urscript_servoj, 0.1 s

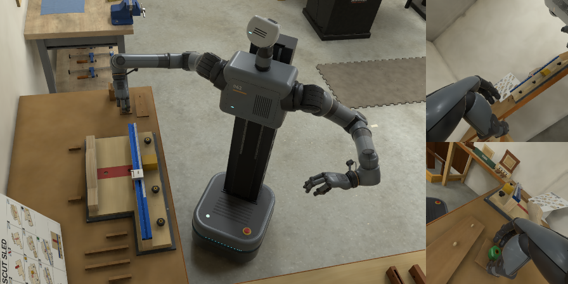R joints -48 35 60 97 98 -93 -83, 109 -625 30, 3 1 -100, 82 57 3, 41, tips 16 18 124, 26 76 124, 6 76 125, -13 40 66. L joints -36 45 45 127 133 -69 -61, 368 343 206, 38 -55 -74, -43 61 -67, 49, tips 17 -14 123, 27 -79 124, 6 -79 124, -13 -40 67. Torso joints 651. Base. Camera 1444 260 1454, -66 -20 -72, -37 92 8
servoj([-0.8344, 0.6136, 1.0418, 1.7012, 1.7101, -1.6153, -1.4434]) # right
rq_move(145) # right
set_thumb([0.016, 0.018, 0.124]) # right
set_index([0.026, 0.076, 0.124]) # right
set_middle([0.006, 0.076, 0.125]) # right
set_ring([-0.013, 0.040, 0.066]) # right
servoj([-0.6353, 0.7869, 0.7906, 2.2222, 2.3133, -1.2032, -1.0721]) # left
rq_move(126) # left
set_thumb([0.017, -0.014, 0.123]) # left
set_index([0.027, -0.079, 0.124]) # left
set_middle([0.006, -0.079, 0.124]) # left
set_ring([-0.013, -0.040, 0.067]) # left
set_torso([0.651])
set_base([0.000, 0.000, 0.0000])

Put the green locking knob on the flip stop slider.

rq_move(206) # right
set_thumb([0.016, 0.031, 0.124]) # right
set_index([0.025, 0.066, 0.124]) # right
set_middle([0.006, 0.064, 0.125]) # right
set_ring([-0.013, 0.040, 0.067]) # right
set_index([0.026, -0.079, 0.125]) # left
set_base([0.000, 0.000, -0.0003])
